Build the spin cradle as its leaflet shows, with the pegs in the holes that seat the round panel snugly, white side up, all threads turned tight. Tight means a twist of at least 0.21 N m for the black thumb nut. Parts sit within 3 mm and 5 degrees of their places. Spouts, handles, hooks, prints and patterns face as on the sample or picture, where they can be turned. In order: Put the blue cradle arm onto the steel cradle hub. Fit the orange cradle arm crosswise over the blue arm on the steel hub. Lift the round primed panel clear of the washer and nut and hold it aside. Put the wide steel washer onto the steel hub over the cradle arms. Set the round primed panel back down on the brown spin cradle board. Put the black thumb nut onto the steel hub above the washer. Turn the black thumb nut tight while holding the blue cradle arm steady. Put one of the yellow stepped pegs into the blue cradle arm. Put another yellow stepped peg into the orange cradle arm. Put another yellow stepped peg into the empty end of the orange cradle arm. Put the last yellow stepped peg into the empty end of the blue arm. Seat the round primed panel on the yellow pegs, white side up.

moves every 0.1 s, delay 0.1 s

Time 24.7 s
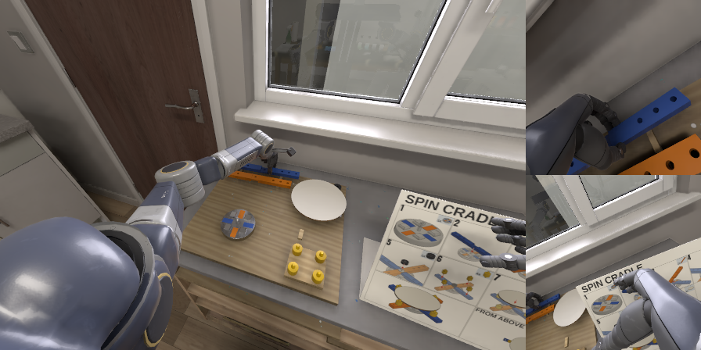C543 R597575291443560556577514563096t515488623i521606624m504606625r487607622l472604602e619588183 L513647419500600500475500403024t516473624i523434625m506434625r490460564l479461557e455585334 E529543

Lr500500497
Lr500500497l500500498
Lt503469488r500500497l500500498
hold
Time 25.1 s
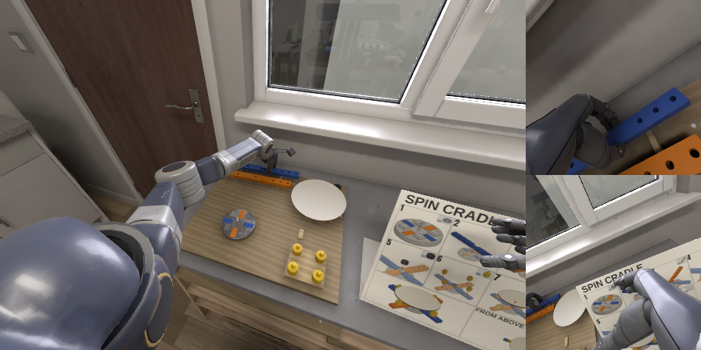C543 R597575291443560556577514563096t515488623i521606624m504606625r487607622l472604602e619588183 L513647419500600500475500403024t516473624i523434625m506434625r491460560l479461554e455585334 E529543

L500496499r500499497l500499498
L500492499
L499487499
L498485497
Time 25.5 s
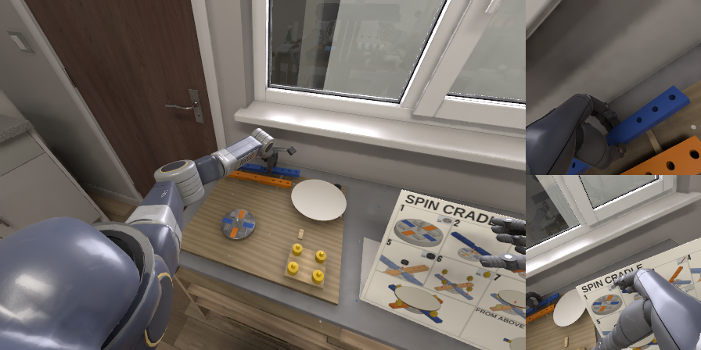C543 R597575291443560556577514563096t515488623i521606624m504606625r487607622l472604602e618588183 L513645419500600500475500403024t516473624i523434625m506434625r491459557l479460552e455585334 E529543

L495486488t502470488r499499499l500499499
L492488476
L487489465e465501491
L485490457r500498499e462502488
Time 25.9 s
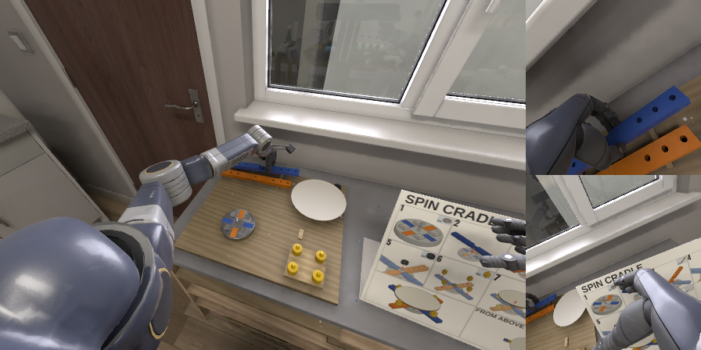C543 R597575291443560556577514563096t515488623i521606624m504606625r487607622l472604602e618588183 L510640412500600500475500403024t515473624i523434625m506434625r490458556l478459551e447584333 E529543

L483492453e463506484
L483494451e466507482
L483495451e469506481
L484496451e471507479
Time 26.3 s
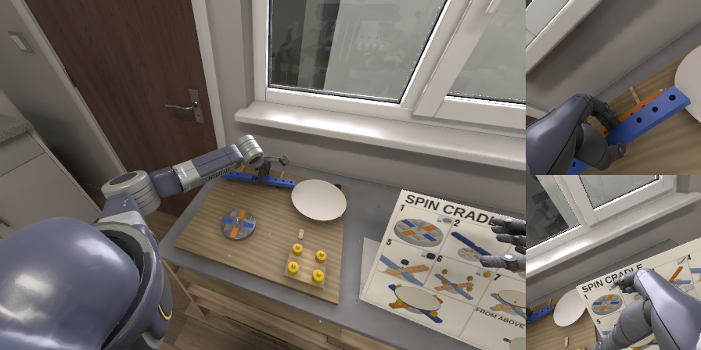C543 R597575291443560556577514563096t515488623i521606624m504606625r487607622l472604602e619588183 L502636389500600501475501403024t515473624i523434625m506434625r490457556l478459551e427587323 E529543

L483496451e473506478
L483495450e474505477
L483495450e476504476
L483496452e478504475
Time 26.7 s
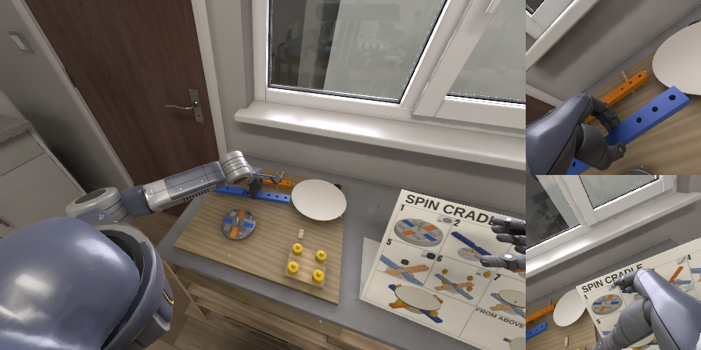C543 R597575292443560556577514563096t515488623i521606624m504606625r487607622l472604602e619588183 L495634368500600501475501403024t515473624i523434625m506434625r490457556l478459551e414590312 E529543

L484498455e480504475
L486500459e483504477
L490503470e489503482
L494505482
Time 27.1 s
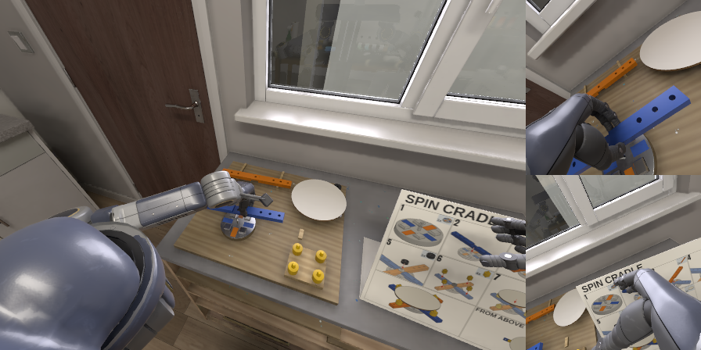C543 R597575292443560556577514563096t515488623i521606624m504606625r487607622l472604602e619588184 L489634351500600501475501403024t515473624i523434625m506434625r490457556l478459551e407592302 E529543

L497503491
L499501497
hold
hold
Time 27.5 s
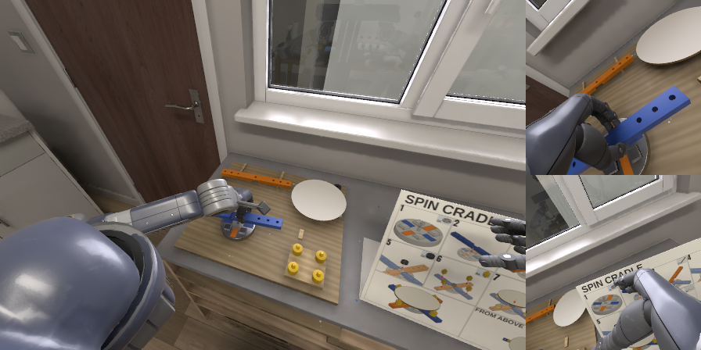C543 R597575292443560556577514563096t515488623i521606624m504606625r487607622l472604602e619588183 L489636349500600500475500403024t515473624i523434625m506434625r490457556l478459551e406592300 E529543

L500501500
L500503501500499500500
L500505501
L500506501
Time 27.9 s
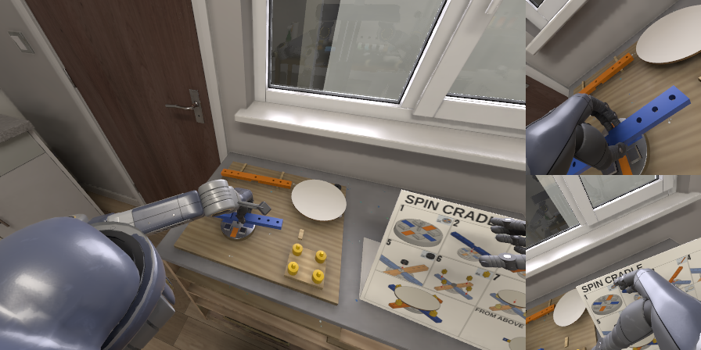C543 R597575292443560556577514563096t515488623i521606624m504606625r487607622l472604602e619588183 L489637350500600500475500403024t515473624i523434625m506434625r490457556l478459551e407593301 E529543

L500506500
L500505499
hold
hold
